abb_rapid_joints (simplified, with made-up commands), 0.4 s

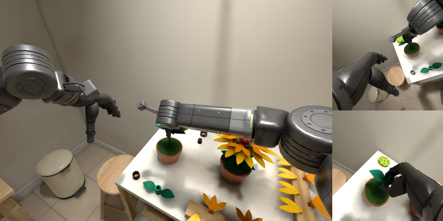R joints 98 1 -102 76 56 -74 101, 577 92 945, 9 14 -99, 97 -24 6, 14, tips 14 31 124, 24 60 125, 6 60 125, -10 39 67, -21 40 57. L joints 97 69 -65 125 81 -86 46, 417 261 1094, 0 -1 -100, -99 17 0, 96, tips 15 12 123, 21 -106 124, 4 -106 125, -13 -107 122, -28 -104 102. Torso joints 277. Base. Head 11 32. Camera 108 19 1385, 81 16 -57, 18 -98 -1
T_ROB_R: MoveAbsJ [98.3,0.9,-102.0,76.5,56.0,-73.7,101.2], v10, fine, tool0;
T_ROB_R: g_MoveTo 14.2;
T_ROB_R: Set_thumb [13.5,31.0,124.5];
T_ROB_R: Set_index [24.1,60.5,125.3];
T_ROB_R: Set_middle [5.9,60.0,125.3];
T_ROB_R: Set_ring [-9.7,38.8,66.8];
T_ROB_R: Set_little [-21.3,39.6,57.3];
T_ROB_L: MoveAbsJ [96.6,69.2,-65.3,125.1,80.6,-86.3,45.8], v10, fine, tool0;
T_ROB_L: g_MoveTo 96.0;
T_ROB_L: Set_thumb [15.1,12.0,123.1];
T_ROB_L: Set_index [21.1,-105.7,124.2];
T_ROB_L: Set_middle [4.0,-106.2,125.3];
T_ROB_L: Set_ring [-12.5,-106.9,121.5];
T_ROB_L: Set_little [-28.1,-104.4,102.2];
Set_torso [276.8];
Set_base [0.0,0.0,0.0];
Set_head [10.6,31.6];

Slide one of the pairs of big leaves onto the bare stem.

T_ROB_R: MoveAbsJ [97.8,1.6,-101.6,76.8,56.1,-72.7,101.4], v10, fine, tool0;
T_ROB_R: g_MoveTo 10.8;
T_ROB_R: Set_thumb [15.5,35.1,124.7];
T_ROB_R: Set_index [24.2,60.6,125.4];
T_ROB_R: Set_middle [5.9,60.2,125.4];
T_ROB_R: Set_ring [-9.8,40.8,69.0];
T_ROB_R: Set_little [-21.3,39.6,59.3];
Set_base [-0.2,-0.1,0.0];
